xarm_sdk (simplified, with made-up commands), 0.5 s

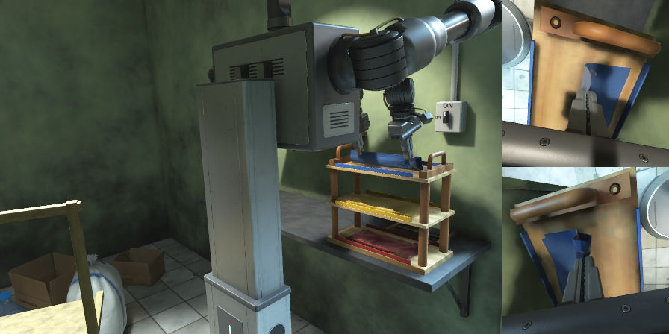R 465 -138 1156, 27 -1 -96, -96 6 -27, 2. L 474 45 1156, 27 -2 -96, 96 -5 28, 2. Base. Camera -643 -670 1368, 64 75 -19, 75 -66 -6
right.set_servo_cartesian([464.5, -138.3, 1155.6, -164.3, 0.1, -93.4])
right.set_gripper_position(15)
left.set_servo_cartesian([474.5, 44.6, 1155.5, 164.0, 0.2, 86.8])
left.set_gripper_position(14)
base.move(0.0, 0.0, 0.0)

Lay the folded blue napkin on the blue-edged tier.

right.set_servo_cartesian([444.6, -137.7, 1137.0, -161.2, -0.2, -93.3])
right.set_gripper_position(0)
left.set_servo_cartesian([454.9, 46.3, 1136.0, 161.2, 0.0, 86.7])
left.set_gripper_position(0)
